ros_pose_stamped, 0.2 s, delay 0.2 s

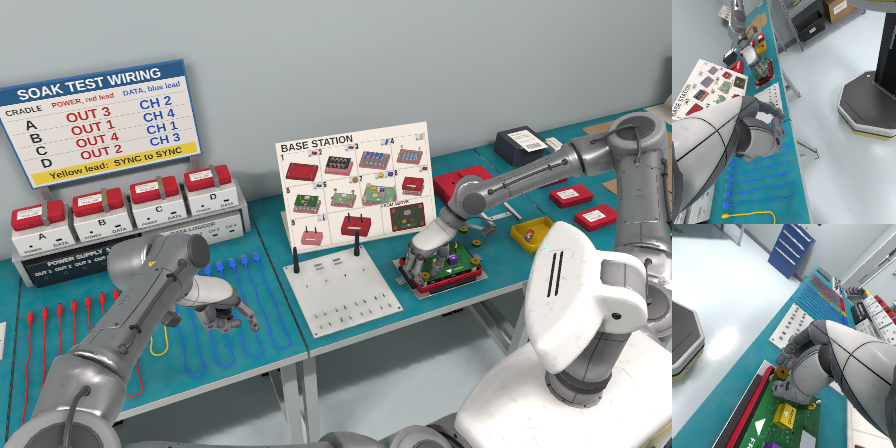R 551 -218 52, 0 0 -100, 15 99 0, 26, tips 15 30 134, 26 72 135, 7 72 136, -11 43 71. L 512 321 231, 0 14 -99, -6 99 14, 0, tips 27 -85 102, 31 -119 131, 6 -44 70, -11 -41 63. Base. Camera -113 455 998, 65 -40 -65, -54 -84 -1
right_pose: {position: {x: 0.5512, y: -0.2182, z: 0.0523}, orientation: {x: 0.074, y: 0.997, z: 0.000, w: 0.001}}
right_gripper: {position: 0.0260}
right_thumb: {thumb_x: 0.0151, thumb_y: 0.0297, thumb_z: 0.1341}
right_index: {index_x: 0.0255, index_y: 0.0716, index_z: 0.1354}
right_middle: {middle_x: 0.0066, middle_y: 0.0722, middle_z: 0.1356}
right_ring: {ring_x: -0.0108, ring_y: 0.0434, ring_z: 0.0709}
left_pose: {position: {x: 0.5120, y: 0.3209, z: 0.2311}, orientation: {x: -0.032, y: 0.997, z: 0.072, w: 0.003}}
left_gripper: {position: 0.0000}
left_thumb: {thumb_x: 0.0272, thumb_y: -0.0853, thumb_z: 0.1023}
left_index: {index_x: 0.0312, index_y: -0.1188, index_z: 0.1309}
left_middle: {middle_x: 0.0056, middle_y: -0.0436, middle_z: 0.0703}
left_ring: {ring_x: -0.0106, ring_y: -0.0411, ring_z: 0.0633}
base: {forward: 0.0000, left: 0.0000, turn_left: 0.000}

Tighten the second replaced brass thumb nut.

right_pose: {position: {x: 0.5513, y: -0.2176, z: 0.0523}, orientation: {x: -0.273, y: 0.962, z: -0.002, w: 0.001}}
right_gripper: {position: 0.0262}
right_thumb: {thumb_x: 0.0147, thumb_y: 0.0289, thumb_z: 0.1341}
right_middle: {middle_x: 0.0067, middle_y: 0.0722, middle_z: 0.1354}
right_ring: {ring_x: -0.0105, ring_y: 0.0437, ring_z: 0.0709}
left_pose: {position: {x: 0.5121, y: 0.3214, z: 0.2308}, orientation: {x: -0.032, y: 0.997, z: 0.072, w: 0.003}}
left_thumb: {thumb_x: 0.0273, thumb_y: -0.0855, thumb_z: 0.1026}
left_index: {index_x: 0.0312, index_y: -0.1190, index_z: 0.1309}
left_middle: {middle_x: 0.0063, middle_y: -0.0433, middle_z: 0.0696}
left_ring: {ring_x: -0.0105, ring_y: -0.0402, ring_z: 0.0641}
base: {forward: 0.0000, left: 0.0001, turn_left: 0.000}
